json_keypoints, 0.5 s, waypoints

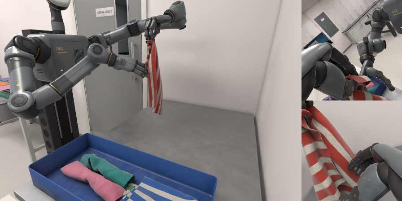R 521 84 1133, 10 85 -52, 99 -11 1, 50, tips 17 14 124, 27 80 125, 6 80 125, -16 80 121. L 555 139 1288, -16 -34 -93, 40 84 -37, 0, tips 18 -43 121, 25 -58 124, 6 -58 124, -13 -53 121. Base. Camera 975 -640 1260, -45 83 -32, 88 47 0
{"right": {"points": [509.1, -17.1, 1195.9, 485.8, 88.1, 1132.7, 555.3, 80.6, 1133.1], "thumb": [16.9, 13.5, 123.8], "index": [26.6, 79.9, 124.7], "middle": [5.6, 79.9, 124.7], "ring": [-15.5, 79.7, 121.4]}, "left": {"points": [574.5, 179.6, 1399.2, 559.3, 147.5, 1284.1, 551.3, 130.7, 1291.6], "thumb": [17.9, -42.9, 120.7], "index": [24.5, -58.5, 124.3], "middle": [5.6, -57.9, 124.2], "ring": [-13.1, -53.2, 120.9]}, "base": [0.0, 0.0, 0.000]}

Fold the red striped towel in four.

{"right": {"points": [509.0, -17.1, 1195.9, 485.6, 88.2, 1132.7, 555.4, 80.6, 1133.2], "thumb": [16.9, 14.0, 123.9], "index": [26.6, 79.8, 124.7], "middle": [5.6, 79.6, 124.7], "ring": [-15.4, 79.0, 121.4]}, "left": {"points": [574.4, 179.6, 1399.3, 559.3, 147.5, 1284.2, 551.2, 130.7, 1291.7], "thumb": [18.9, -57.0, 114.6], "index": [23.6, -45.7, 119.3], "middle": [5.6, -52.0, 121.3], "ring": [-13.2, -53.3, 120.8]}}
